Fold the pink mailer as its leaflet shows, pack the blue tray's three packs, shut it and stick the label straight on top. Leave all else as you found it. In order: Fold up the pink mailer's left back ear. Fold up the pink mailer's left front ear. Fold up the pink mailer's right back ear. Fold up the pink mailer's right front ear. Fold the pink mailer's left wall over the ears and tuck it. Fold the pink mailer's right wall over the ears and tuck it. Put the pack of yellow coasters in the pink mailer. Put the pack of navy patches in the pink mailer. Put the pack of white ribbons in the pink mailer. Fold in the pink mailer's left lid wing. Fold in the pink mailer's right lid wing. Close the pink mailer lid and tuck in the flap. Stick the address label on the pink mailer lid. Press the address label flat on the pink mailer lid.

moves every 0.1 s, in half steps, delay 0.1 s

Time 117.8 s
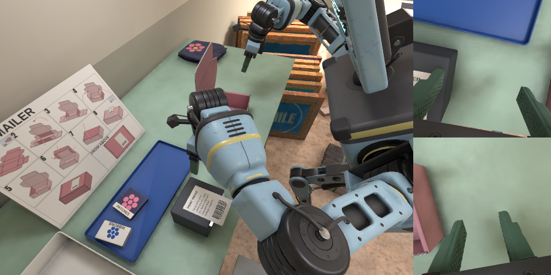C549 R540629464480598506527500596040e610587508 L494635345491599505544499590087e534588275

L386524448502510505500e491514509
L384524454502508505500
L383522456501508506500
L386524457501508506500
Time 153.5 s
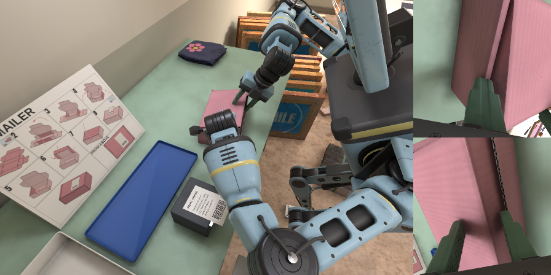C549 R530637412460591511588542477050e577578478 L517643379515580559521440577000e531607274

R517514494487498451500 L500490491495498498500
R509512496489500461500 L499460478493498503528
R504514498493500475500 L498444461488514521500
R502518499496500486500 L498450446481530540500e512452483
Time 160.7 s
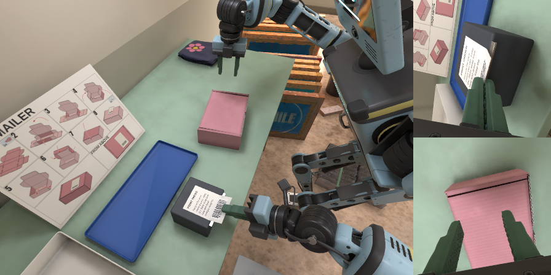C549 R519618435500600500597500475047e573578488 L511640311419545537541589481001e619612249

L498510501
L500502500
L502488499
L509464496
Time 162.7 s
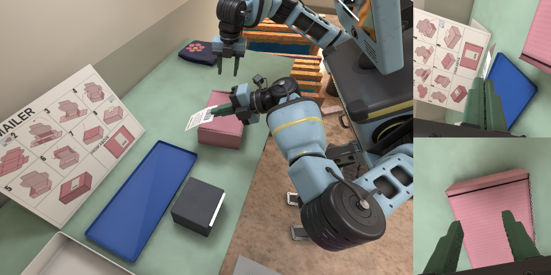C549 R519618435500600500597500475047e573578488 L505616381415547522546588488000e555594292

L567512613e464484628
L572516610e476486630
L568512601
L542510562
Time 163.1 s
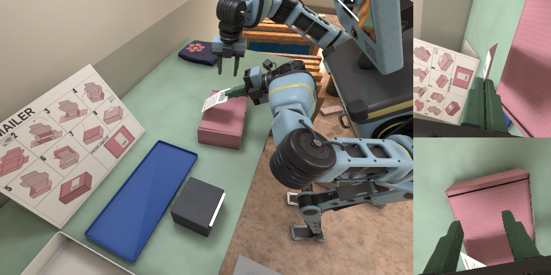C549 R519618435500600500597500475047e573578488 L518619406414546521545589489000e547591320

L514504522
hold
hold
hold
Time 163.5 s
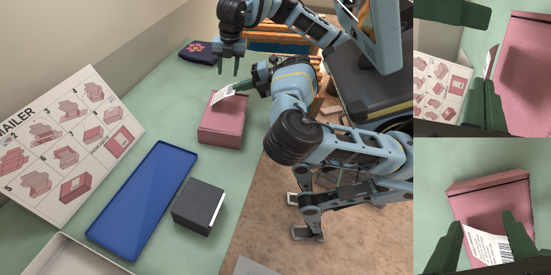C549 R519618435500600500597500475047e573578488 L524620414414547521545589489000e546591330

hold
L499518498
L504538498
L512542497
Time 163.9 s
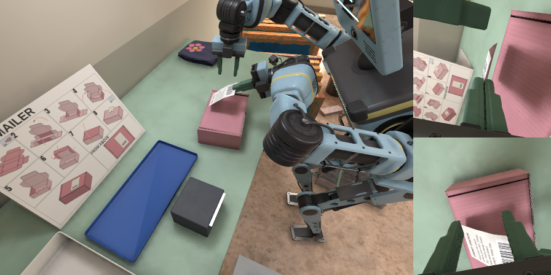C549 R519618435500600500597500475047e573578488 L524621414414546521545589489000e546592330

R498504496 L520536495
R492526473 L522534495
R486550449 L520536495
R483564438 L514536496
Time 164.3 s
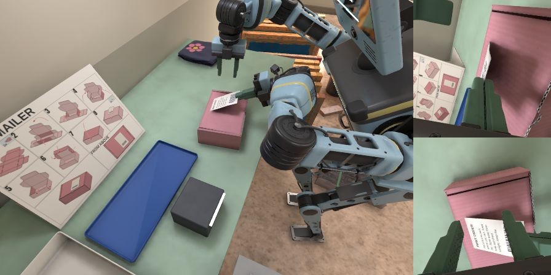C549 R518620433500600500597500475047e571579486 L528630414414547521545589489000e545596331

R482566442498502501500 L509534496e499514507
R487572453 L508528499e498506501
R491576467 L506522499e498506501
R496560482 Le498508501
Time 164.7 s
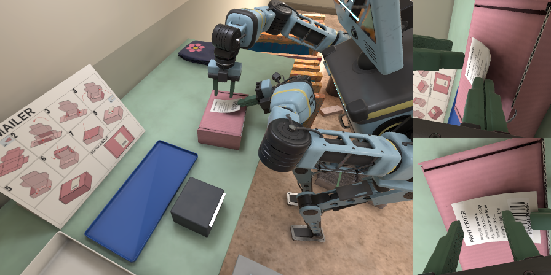C549 R515634421500600500597500475047e566585478 L530637413414547521545589489000e544599333

R499540494 L502506499
R500516500
L500498500500500500514
L502492499
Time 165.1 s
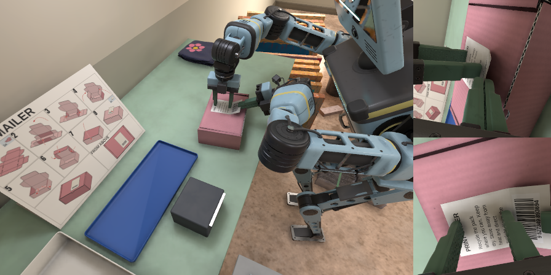C549 R514642419499600500597501475047e565589477 L530639413414547521545588489000e544601333

L506486499
L524482494
R500512500 L530478484
R502496499 L511472447
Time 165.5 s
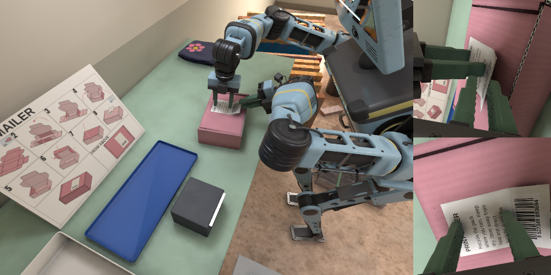C549 R514642419499600500597502475047e565589477 L533637412414547521545588489014e544600333

R507480497 L482466407499500498540e509474390
R527480492 L460468388499500492540e524476355
R545494488 L452472390496500486540
R534516493 L447478392494500483532
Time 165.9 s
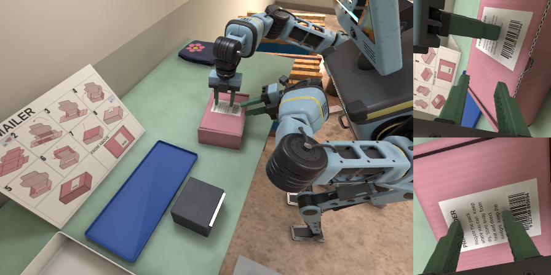C549 R516640418500600500597500475047e565587478 L532631398415548521546588488031e547595313

R513534499 L443482394495500480500
R504524498 L440480393495498480500
R505514498 L443480394495500480500
R504508498 L443480394495500480500
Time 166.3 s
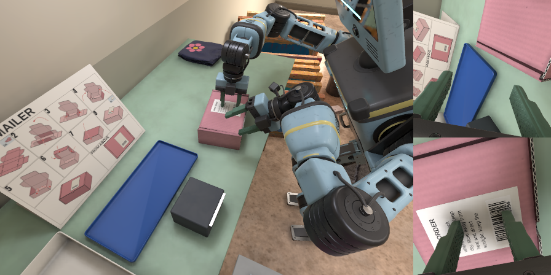C549 R521642417499600500597501475048e566588480 L519625372423561519559579485070e560596285

R505492498 L446480401494500483500e557496441
R508450490e504474485 L467488438495500489500e533498465
R507404481499500498540 L490494478e510502489
R513382475500500500540 Le500498500
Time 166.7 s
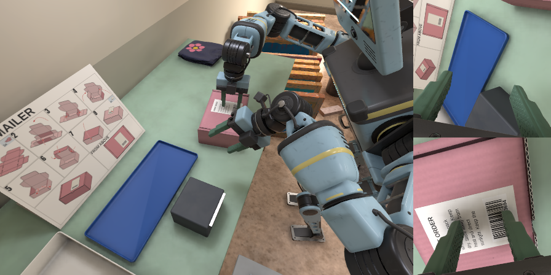C549 R522639416500600500597500475047e566586479 L509622352431571517568571483070e571597271

R520390471501500497540
R523390468500500500534
R523398470500500500500
R516436482
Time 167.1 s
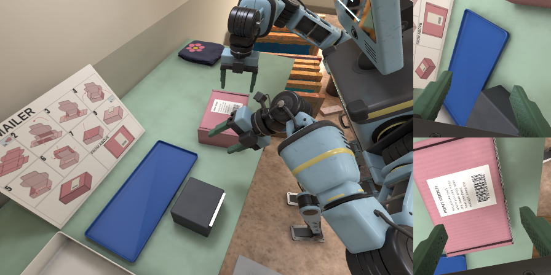C549 R526614410500600500597500475094e569574472 L509622352431571517569571483070e571596271

hold
hold
hold
R500500500
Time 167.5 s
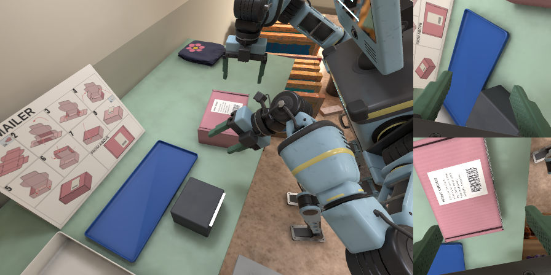C549 R528605407500600500597500475099e571570468 L509622352431571517569571483070e571596271

hold
hold
hold
hold
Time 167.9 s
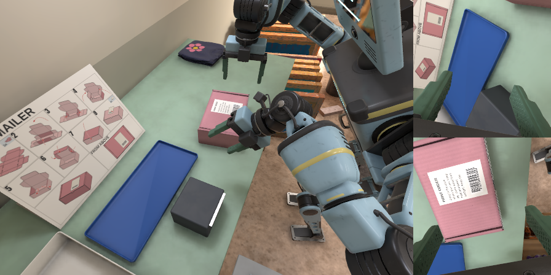C549 R528605407500600500597500475099e571570468 L509622352431571517568571483070e571596271

hold
hold
hold
hold
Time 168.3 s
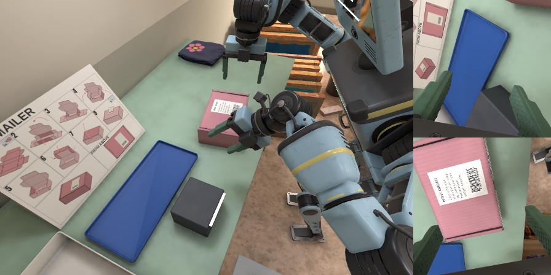C549 R528605407500600500597500475099e571570468 L509622352431571517568571483070e571596271

done
